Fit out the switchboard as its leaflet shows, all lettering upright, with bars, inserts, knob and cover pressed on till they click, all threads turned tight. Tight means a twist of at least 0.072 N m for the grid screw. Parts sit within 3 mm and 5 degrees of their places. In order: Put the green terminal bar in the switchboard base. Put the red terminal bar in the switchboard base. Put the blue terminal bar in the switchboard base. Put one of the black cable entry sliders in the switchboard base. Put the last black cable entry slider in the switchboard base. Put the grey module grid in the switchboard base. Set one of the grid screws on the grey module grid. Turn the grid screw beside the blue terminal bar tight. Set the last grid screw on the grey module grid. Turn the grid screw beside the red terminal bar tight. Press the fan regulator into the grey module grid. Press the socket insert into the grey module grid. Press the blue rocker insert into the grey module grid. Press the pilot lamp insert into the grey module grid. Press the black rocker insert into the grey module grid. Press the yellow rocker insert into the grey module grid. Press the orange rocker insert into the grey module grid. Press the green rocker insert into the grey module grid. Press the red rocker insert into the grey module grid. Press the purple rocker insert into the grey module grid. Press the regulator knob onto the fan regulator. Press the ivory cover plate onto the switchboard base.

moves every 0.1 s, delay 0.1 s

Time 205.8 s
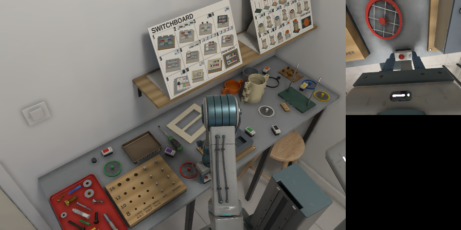C548 R539790418500600500585500552046e532649387

R483467494500505500500
R468466489500510500500
R455471485500515500500
R444479481499518500500
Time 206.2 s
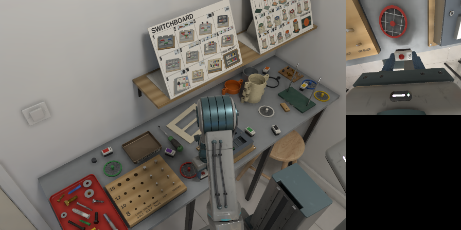C548 R532778416500600501589500546046e525641377

R440486480499519500500
R438491480499519500500
R438493480500519500500
R437495480500520500500
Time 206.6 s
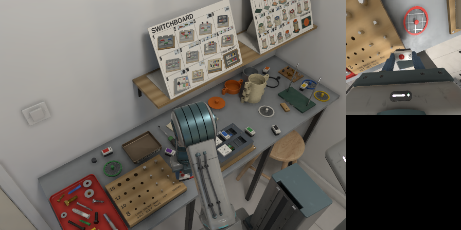C548 R509772409500600500598500522046e510637364

R438497479500520500500
R438497480499519500500
R437497480499519500500
R437497480500520500500
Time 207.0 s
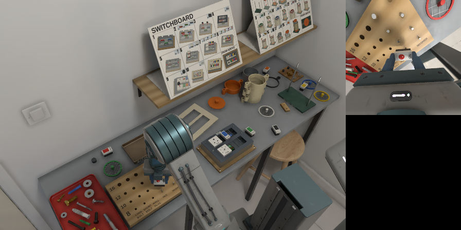C548 R484770401501600500600499494046e495638354

R437498480500520500500
R438498480500519500500
R438497480500519500500
R438497480500519500500
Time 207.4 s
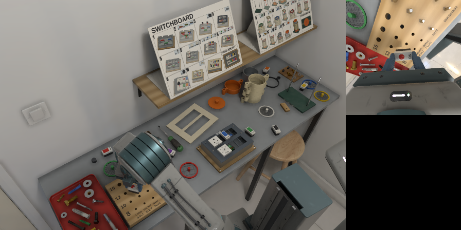C548 R458769394501600500595499468046e481643343

R438496480500519500500
R438496480500520501500
R438496480501520501500
R438496479500519500500
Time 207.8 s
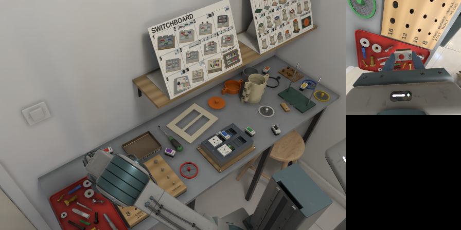C548 R433767386501600500582499443046e470650333

R439495480500519500500
R444496482500518500500
R451497484500516501500
R465500488500511501500
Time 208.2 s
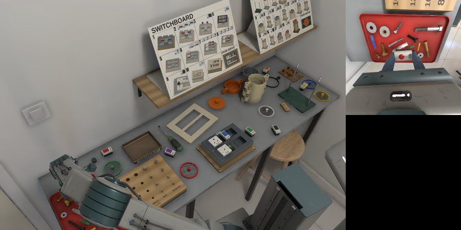C548 R408765379501600500565499424046e460660325

R479502493500507500500
R491501497
hold
hold
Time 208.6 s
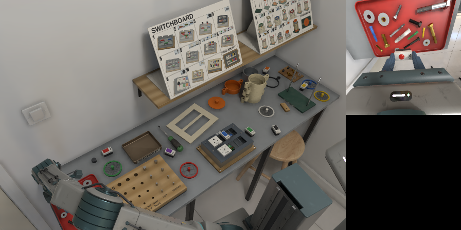C548 R398766375501600500555499417046e455667323

hold
hold
B499500500
R500500500 B495500501
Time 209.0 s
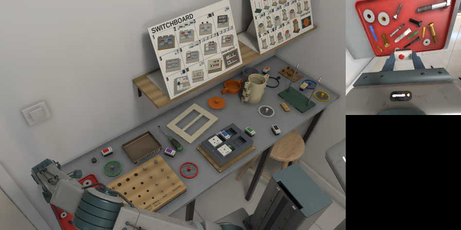C548 R398766375501600500556499417046e455667323

B489500501
B482500501
B476500500
B470500500
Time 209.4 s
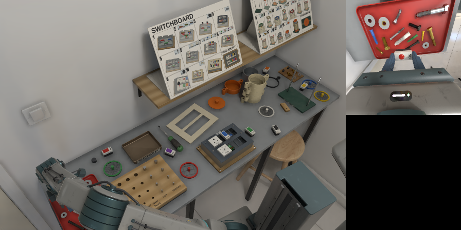C548 R402766377501600500556499417046e459667325

B464500501
B458500501
B453500501
B448500501
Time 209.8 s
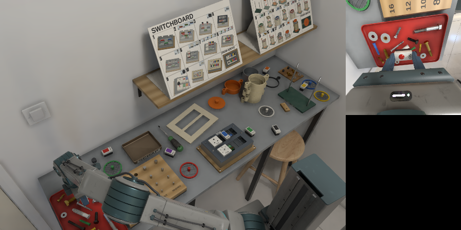C548 R413766383501600500556499417046e471667331

B444500502
B439500502
B435500502
B432500502
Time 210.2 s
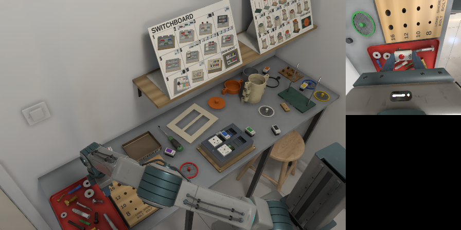C548 R433766392501600500556499417046e491667341

B429500502
B426500502
B424500503
B422500503
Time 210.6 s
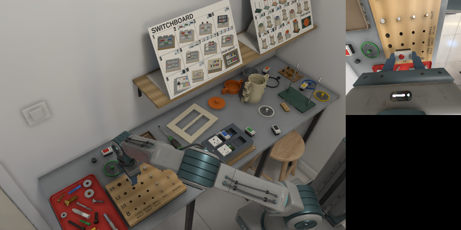C548 R461766406501600500557499418046e516667353

R500500500 B421500503
B420500502
B420500502
B420500502
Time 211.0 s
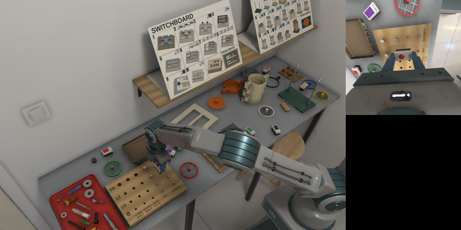C548 R489766420501600500557499418046e544667367

B421499503
B422499503
B424499502
B427500499
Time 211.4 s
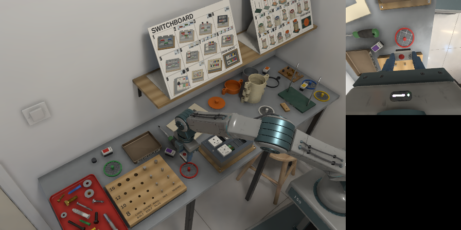C548 R517766434501600500558499419046e572667382

B430500500
B433500501
B436500502
B440500502
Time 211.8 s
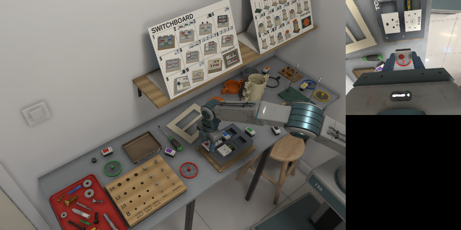C548 R541766447501600500558499419046e597667395

B444500501
B449500502
B454500501
B460500501
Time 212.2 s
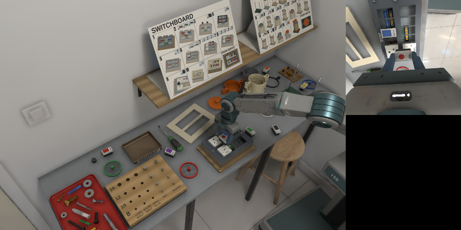C548 R560766457501600500558499419046e618667406

B466500501
B472500501
B477500501
B483500500
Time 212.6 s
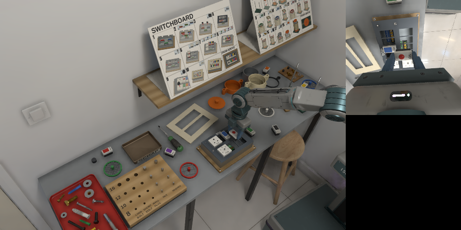C548 R572766463501600500559499419046e630667413

B490500500
hold
hold
hold
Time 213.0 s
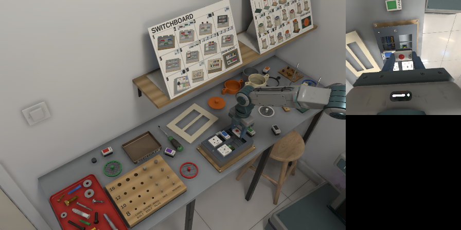C548 R575766465501600500559499419046e635667415

hold
R499500500
R493502501
R485504502
R472507505
